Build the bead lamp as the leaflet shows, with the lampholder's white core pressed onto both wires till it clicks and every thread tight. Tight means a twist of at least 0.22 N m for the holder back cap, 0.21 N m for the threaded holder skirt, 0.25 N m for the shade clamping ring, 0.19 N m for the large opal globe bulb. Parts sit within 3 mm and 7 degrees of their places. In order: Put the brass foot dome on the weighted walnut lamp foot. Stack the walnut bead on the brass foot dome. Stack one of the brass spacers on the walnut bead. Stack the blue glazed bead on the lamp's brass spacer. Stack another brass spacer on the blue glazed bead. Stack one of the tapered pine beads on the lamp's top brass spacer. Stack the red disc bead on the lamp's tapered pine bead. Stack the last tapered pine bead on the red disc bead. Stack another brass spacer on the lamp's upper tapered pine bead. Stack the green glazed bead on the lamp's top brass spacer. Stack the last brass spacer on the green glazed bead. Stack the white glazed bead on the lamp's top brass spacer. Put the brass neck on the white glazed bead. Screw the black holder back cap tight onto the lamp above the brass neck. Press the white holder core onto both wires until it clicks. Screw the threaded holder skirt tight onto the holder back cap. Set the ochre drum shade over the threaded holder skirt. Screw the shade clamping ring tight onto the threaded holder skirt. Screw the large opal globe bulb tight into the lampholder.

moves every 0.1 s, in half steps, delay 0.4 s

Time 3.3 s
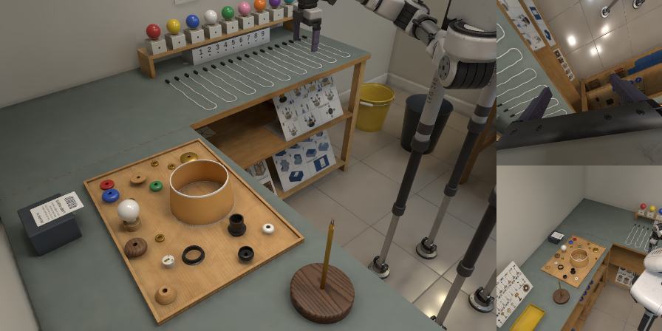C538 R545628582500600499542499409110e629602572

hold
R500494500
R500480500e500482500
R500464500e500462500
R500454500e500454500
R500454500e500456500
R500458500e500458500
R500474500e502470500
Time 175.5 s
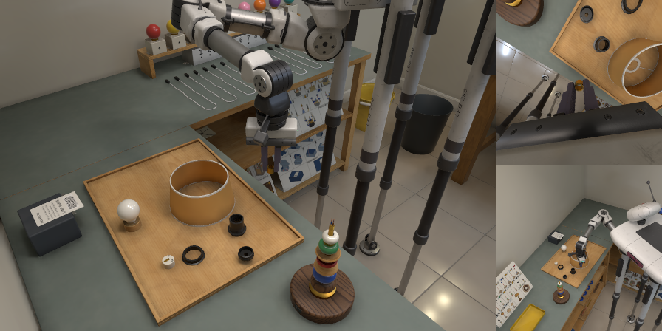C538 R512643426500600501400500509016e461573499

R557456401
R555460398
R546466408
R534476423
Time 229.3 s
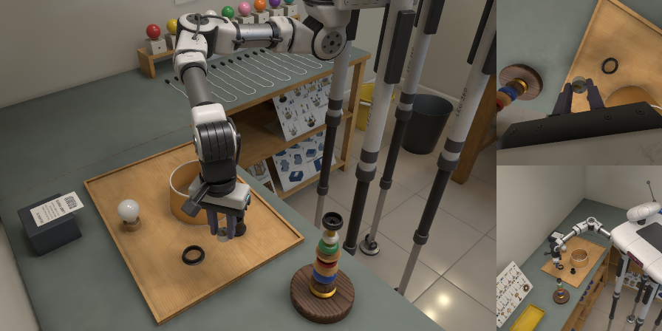C538 R483654388500600500404500528027e466580476

R539468490500454500500
R538468492500452500500
R538468492500452500500
R540468492500454500500
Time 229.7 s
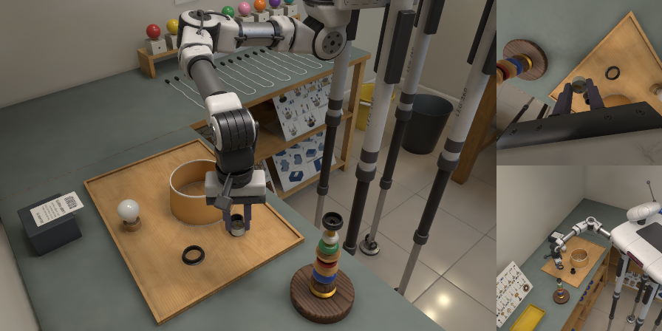C538 R492646386500600500401500489027e468577472

R541470490502454500500
R541470490502454500500
R541468490500454500500
R543468490498454500500
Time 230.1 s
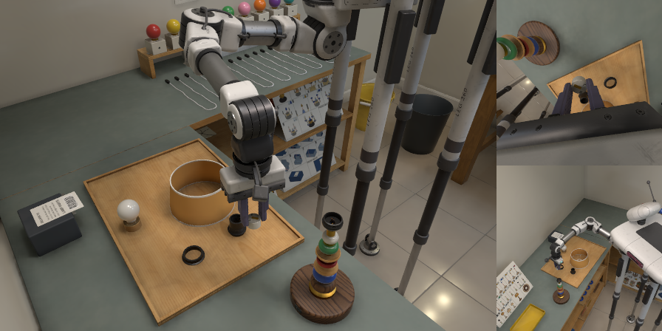C538 R499640384500600500409500459027e470575470

R545470490500454500500
R547472490500454500500
R549472488500454500500
R549474488500458500500
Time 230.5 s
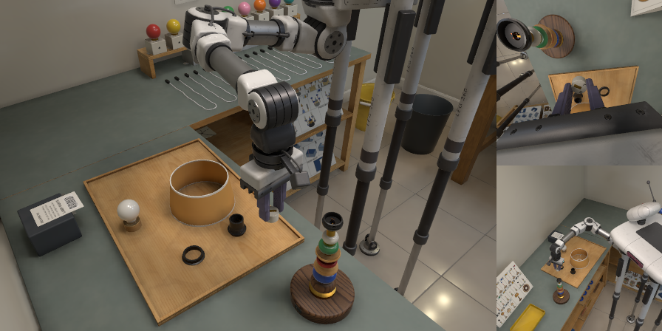C538 R509633382500600500431500428027e474573465

R545480488500466500500
R539490490500476500500
R530498491500488500500
R522502495
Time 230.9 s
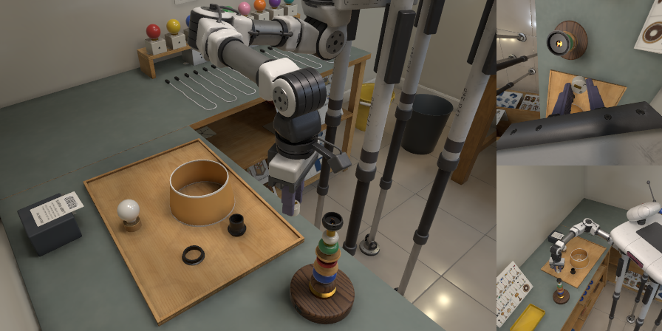C538 R519627380500600500459500409027e478571459

R514502497
R510502498
R504502498
hold
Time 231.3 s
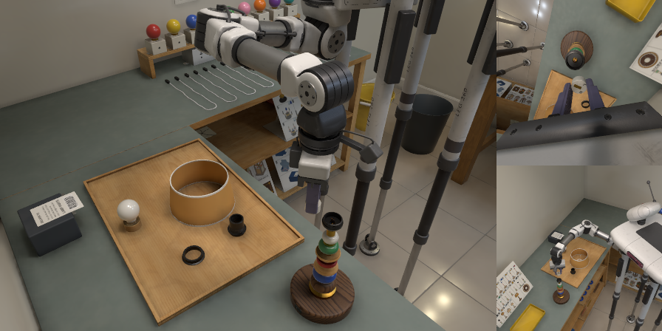C538 R526625378500600500473500404027e481571456

hold
hold
hold
hold
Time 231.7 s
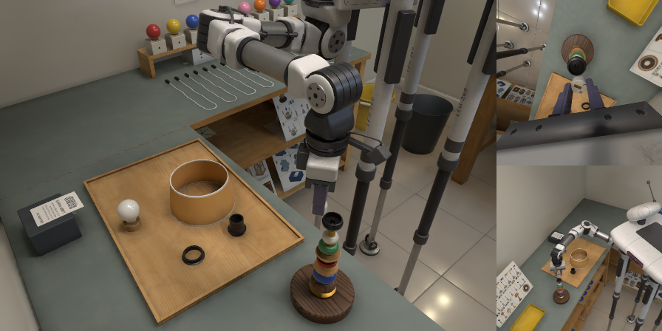C538 R528625377500600500473500404027e482571455

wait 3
R510500498
R520502495500498500500
R526506491
R526508491
R520508495
R512508497
hold
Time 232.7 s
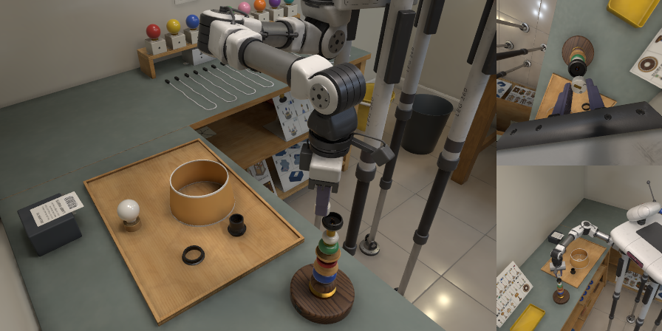C538 R530625377500600500473500404027e483571453

hold
hold
hold
hold
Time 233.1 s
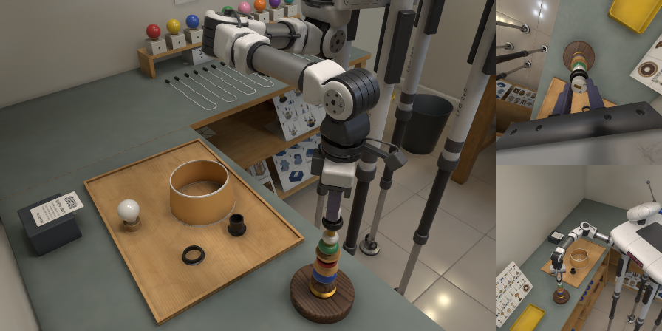C538 R535627375500600500473500404027e485572451

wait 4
R500502500
R500504500
R500506500
R500508500
R500508500
R500508500
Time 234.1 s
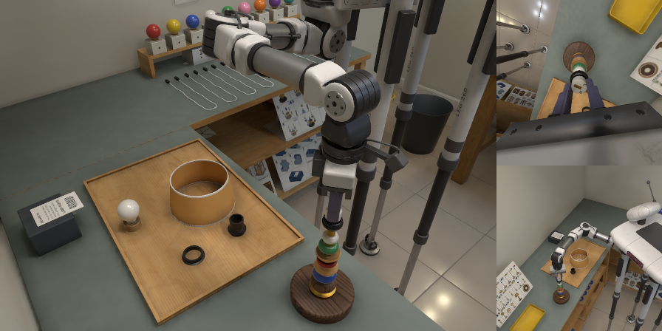C538 R535628375500600500473500404027e485572451

R500508500
R500510500
R500510500
R500510500
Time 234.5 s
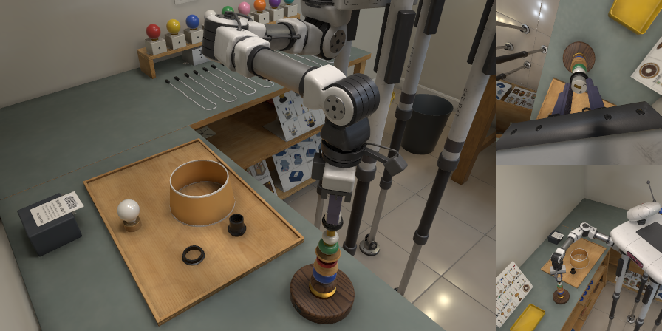C538 R535629375500600500473500404027e485573451

R498514500
R498518500
R498520500
R498522500
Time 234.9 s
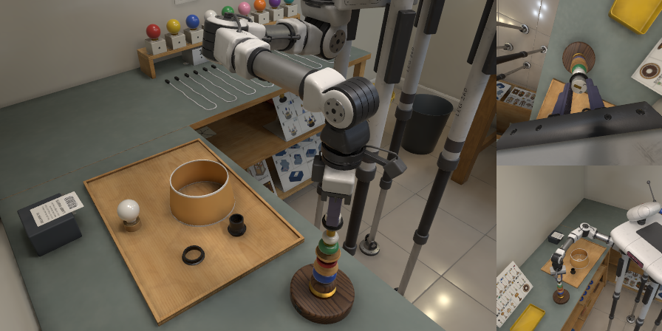C538 R535630375500600500473500404027e485573451

hold
R498502498500500500500
R498502500
R498502500500500500500
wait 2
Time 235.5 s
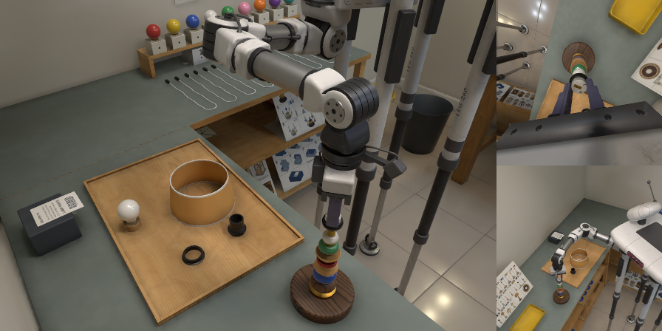C538 R535630375500600499473499404027e485574451

hold
hold
R498500500
R498498502
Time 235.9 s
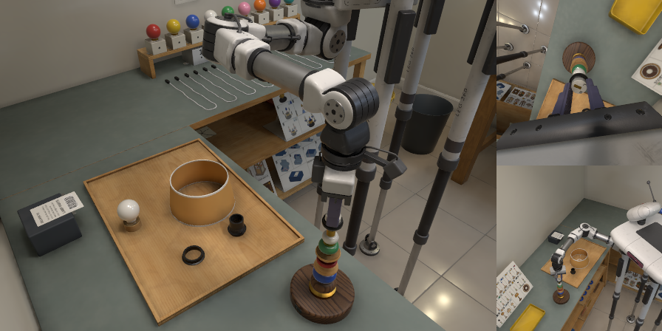C538 R535630375500600500473500404027e485574451

hold
R498496500
hold
hold
hold
hold
hold
R500500500500500500500
hold
hold
hold
R500500500500500500524
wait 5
R494498506500504500500
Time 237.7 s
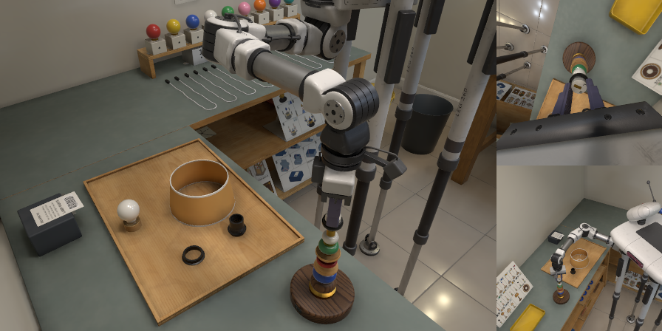C538 R535630375500600500473500404027e485574450

R483492517500512500500
R464500534500528500500
R443528555500546500500
R429554571500560500500
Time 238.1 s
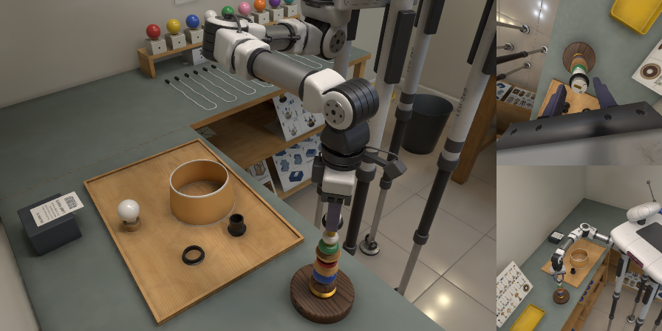C538 R535630375500600500472500404051e485573451

R422566574500564500500
R424570575500564500500
R427572573500562500500
R427572573502562498500
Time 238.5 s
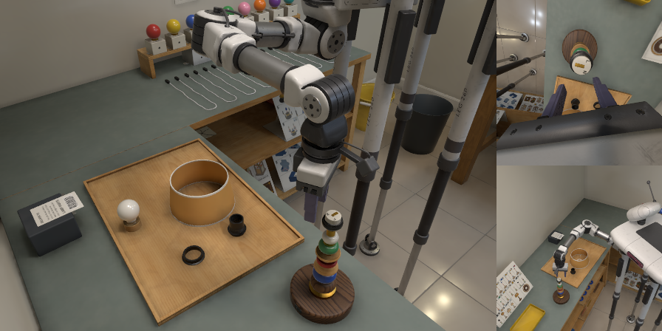C538 R524635386500600500445500417051e475573462

R425574573502562498500
R427574573500560500500
R427574571500560500500
R433572565500556500500
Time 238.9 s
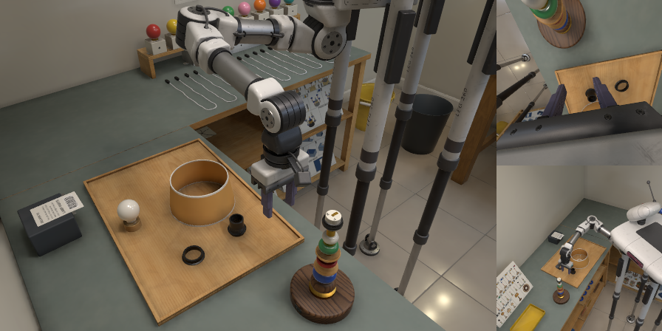C538 R508651402500600500413500451051e465577480

R446562552500546500500
R462548538500532500500
R477534523500518500500
R489524512500508500500
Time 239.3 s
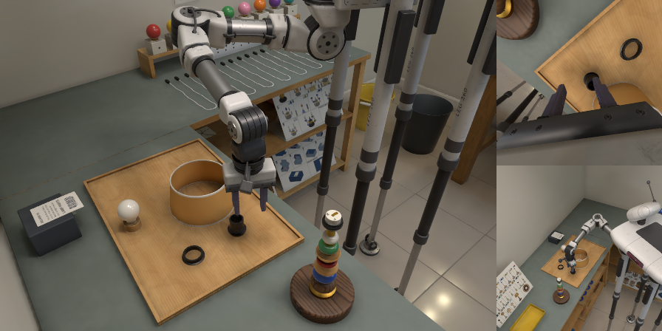C538 R493666417500600500400500492051e459582497

R496516502
R500510498
hold
R500500500
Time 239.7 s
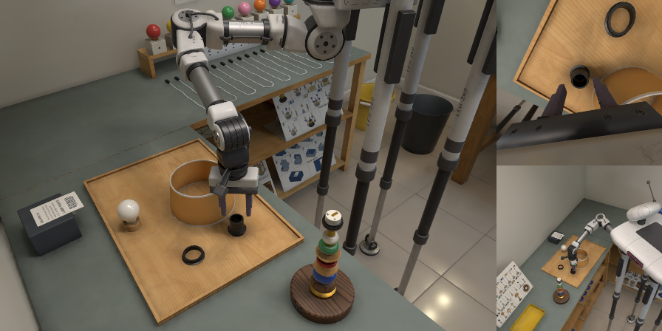C538 R487674422500600500400500508051e458585503

hold
hold
hold
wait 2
R502518500
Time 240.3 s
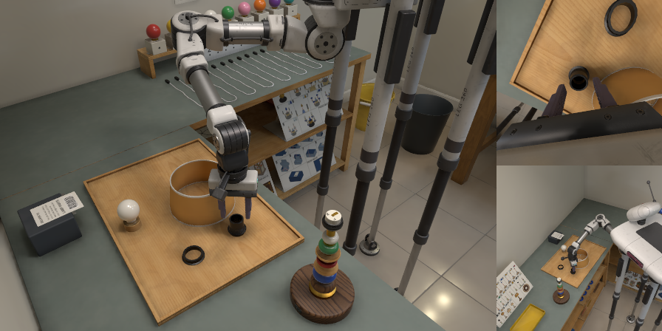C538 R487676422500600500400500509051e458587503

R502536500
R500536500
R500524500
hold
R500504500
hold
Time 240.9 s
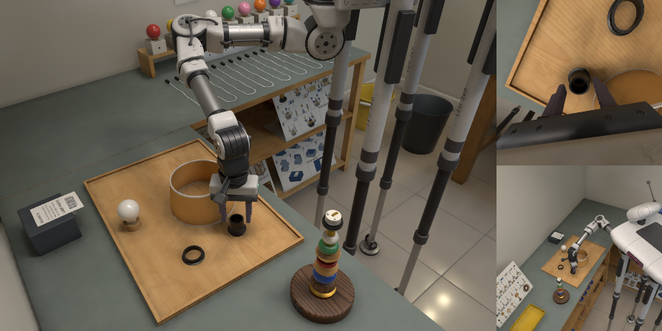C538 R487680422500600500400500509051e458589502

hold
R500500500502500500478
hold
hold
hold
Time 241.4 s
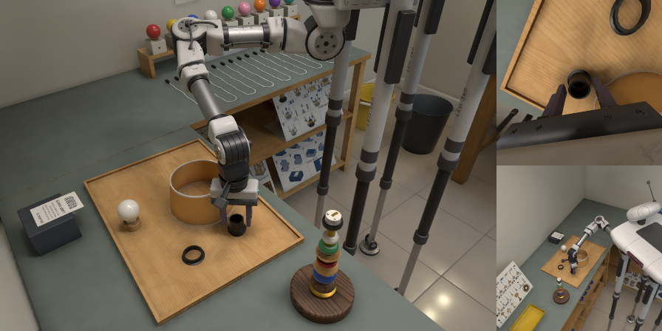C538 R487683422500600500400500509051e458591501

hold
hold
R500496498
R506478494498500500490
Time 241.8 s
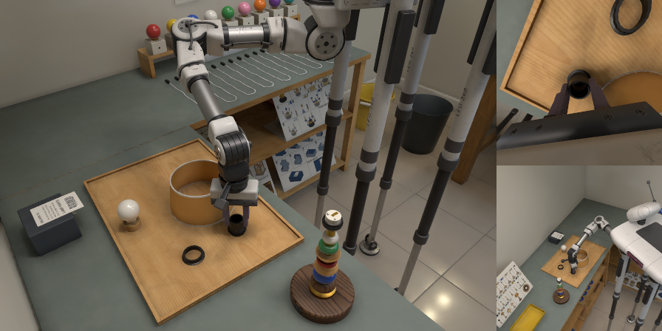C538 R487683422500600501400500509036e458591501

R515456487
R531432471
R546414458
R554404450502500500500
R555400446
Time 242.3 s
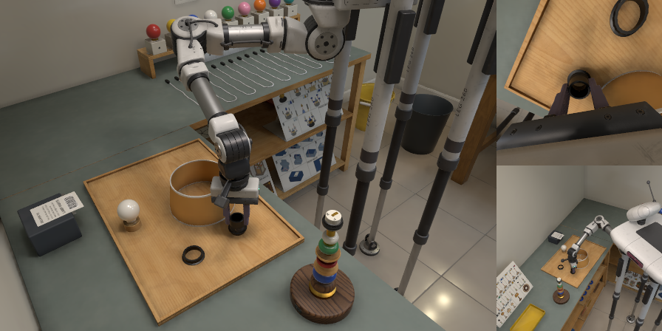C538 R488680422500600500400500509036e458590501

R557402445
R559404445
R563406441
R565408439
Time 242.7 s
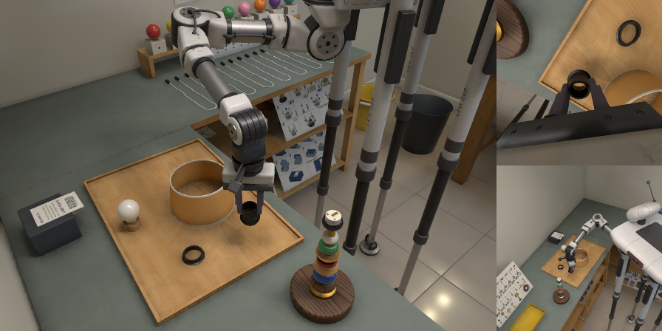C538 R499658411500600500400500509036e461579490

R567414437
R569418433
R573422429
R573430429
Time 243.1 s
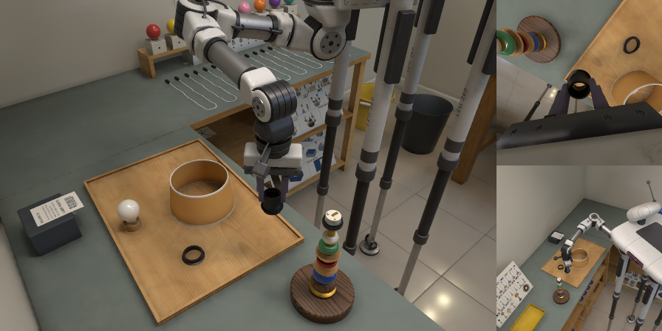C538 R512638398500600500400500509036e468570477

R565446439
R550462452
R532484467
R519502481
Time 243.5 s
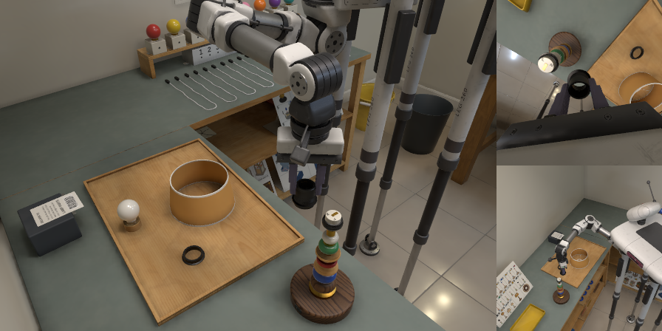C538 R527622384500600501400500509036e480563461

R508512492
R502510498
R498506500
hold
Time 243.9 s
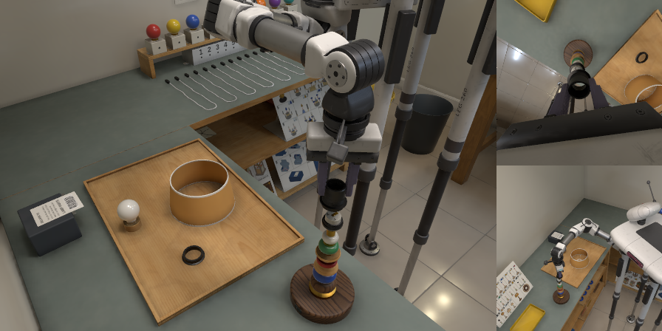C538 R535617376500600501400500509036e488562453

hold
hold
hold
hold
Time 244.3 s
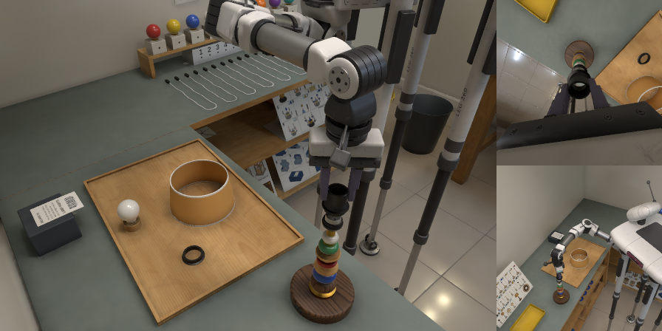C538 R535619376500600500400500509036e488563453

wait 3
R500502500
R500504498
R498506496
R498508496
R500510498
R500512500500498500500
R500510500500488500500
R500510500500474500500
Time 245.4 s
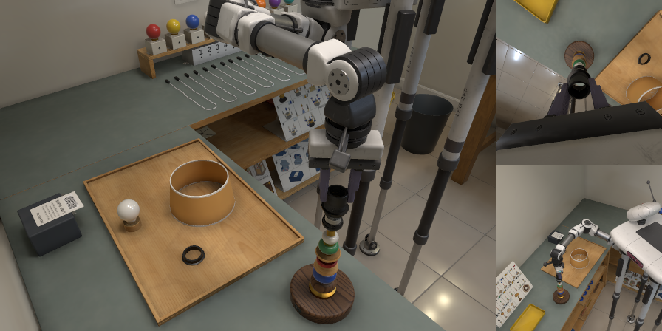C538 R535620375500600500400500509036e488563452

R500508500500468500500
R500508500500466500500
R500508500500468500500
R500508500500470500500
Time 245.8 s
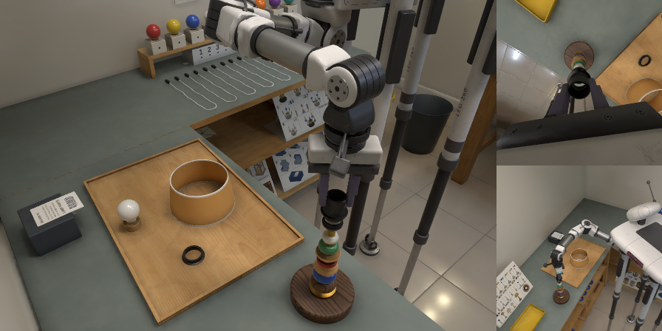C538 R535622375500600500400500505036e487564452

R500506500500476500500
R500504500500482500500
R500502502500488500500
R500504502500492500500
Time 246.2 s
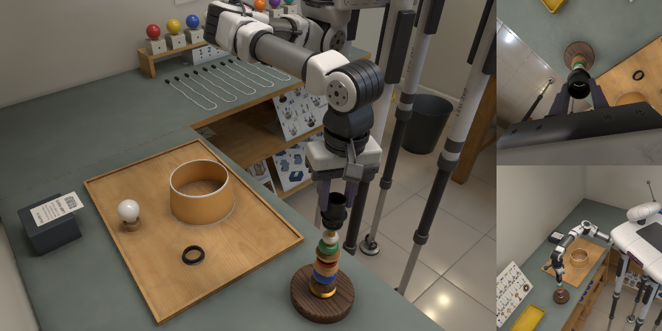C538 R535624375500600500402500479036e487567451

hold
hold
R500504502500524500500
R500504502500554500500
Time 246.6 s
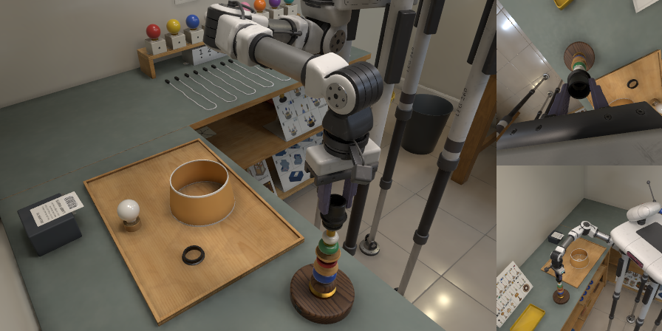C538 R535624375500600500405500468036e486568451

R500504502500584500500
R500504502500608500500
R500504502500620500500e502494500
R500504502502622498500e498508498
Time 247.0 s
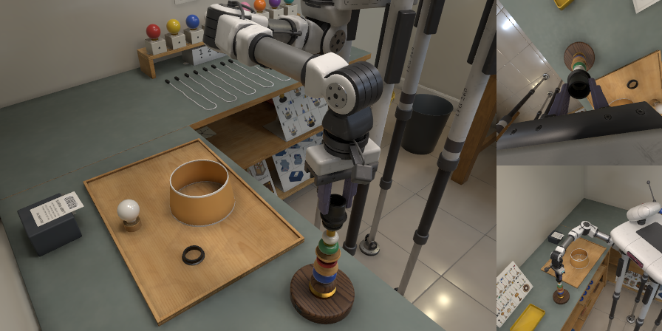C538 R535624375500600500404500473036e486567451

R500504500502622498500
R502504500500622498500e500504498
R500504500500622498500e496508500
R500504500500622498500
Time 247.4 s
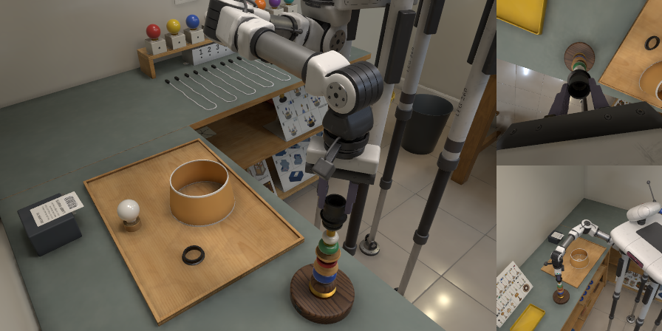C538 R535624375500600499415500552036e487565452

R500504500500620498500
R502504500500614498500
R500504500500592498500
R500504500500566500500
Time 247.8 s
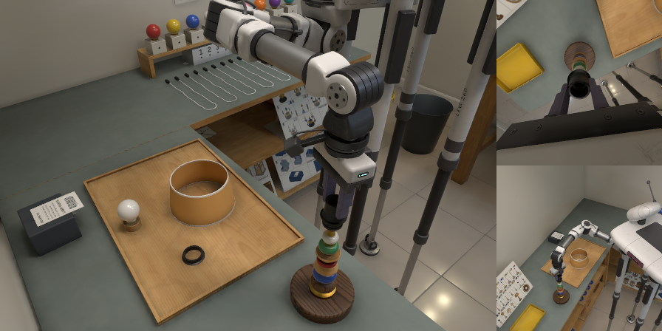C538 R535624375500600500486500599036e488564452

R500504500500536500500
hold
hold
R500500500500500500500
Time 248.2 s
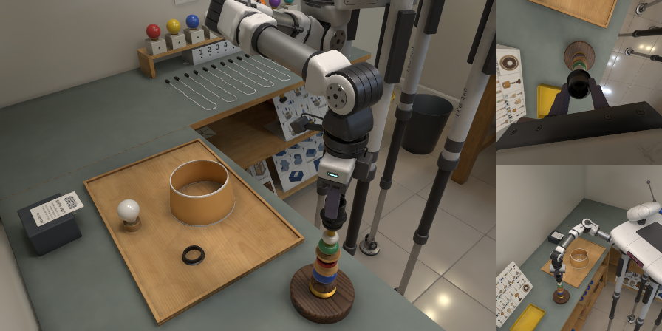C538 R535624375500600500551500586036e489561453

hold
hold
hold
R500500500500500500510
hold
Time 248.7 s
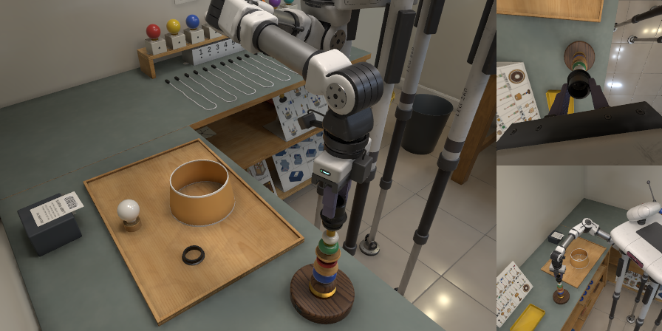C538 R535624375500600500563500578036e489559453

hold
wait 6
R500502500500482500500
R500504500500456500500
R500502500500426500500
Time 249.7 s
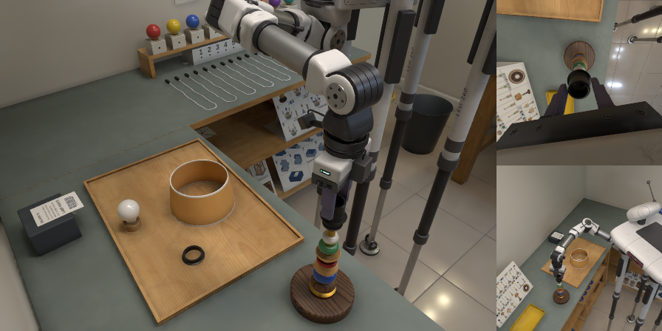C538 R535624375500600500563500578046e489559453

R500500500500402500500
R500500500500390502500
R500502500500388502500
R500500500500386500500
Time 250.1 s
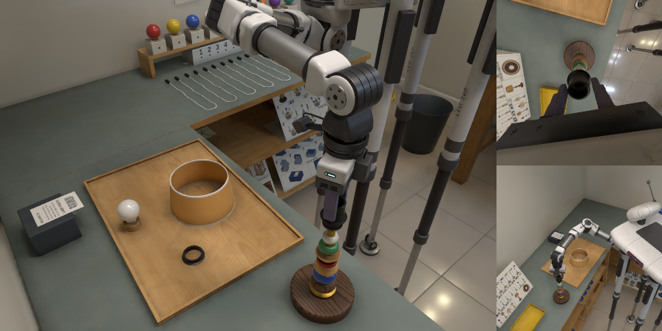C538 R535625375500600500537500593046e488561452

R500500500500386500500
R500500498500386500500
R500500498500386502500
R500500500498386502500
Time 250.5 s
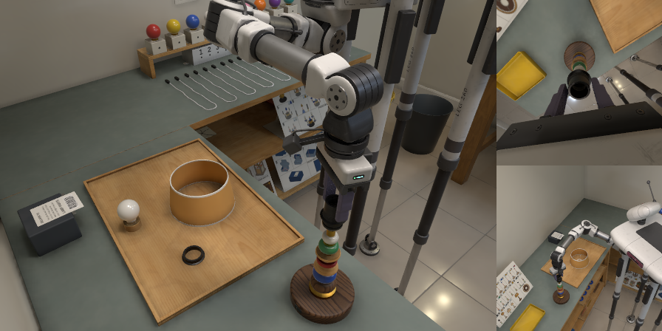C538 R535625375500600500467500594046e487565452

R500500500500386500500
R500500500500388500500
R502500500500388500500
R500500500500386502500
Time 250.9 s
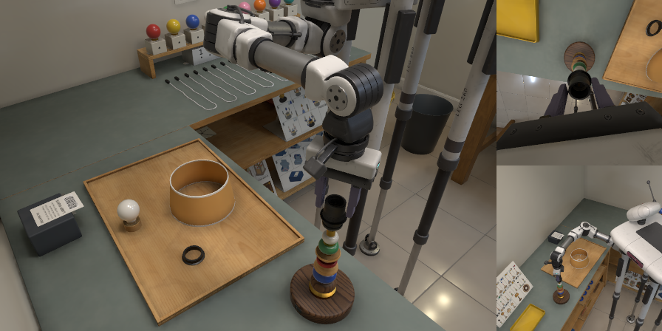C538 R535625375500600500404500529046e486571451

R500500500500386502500
R500500500500386500500
R500500500500386500500
R500500500500386500500
